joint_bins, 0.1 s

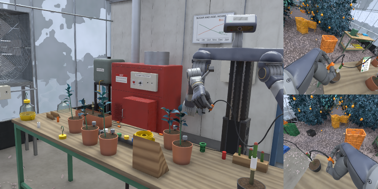R joints -9 39 -14 100 26 -85 44, 520 66 372, -5 65 -76, 100 8 0, 3, tips 18 34 106, 20 58 108, 6 45 63, -10 43 56, -22 42 50. L joints 50 51 0 69 65 -108 -2, 502 409 374, 3 -78 -62, -100 -3 0, 2, tips 21 -34 106, 18 -57 108, 6 -45 63, -10 -43 56, -22 -42 50. Torso joints 763. Base. Camera 1555 472 624, -77 -62 -18, -63 78 3

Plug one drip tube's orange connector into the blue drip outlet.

128 128 128 128 128 128 128 2 128 128 128 128 128 128 128 128 128 128 128 128 128 128 128 128 128 128 128 128 128 128 0 128 128 128 128 128 128 128 128 128 128 128 128 128 128 128 128 128 128 128
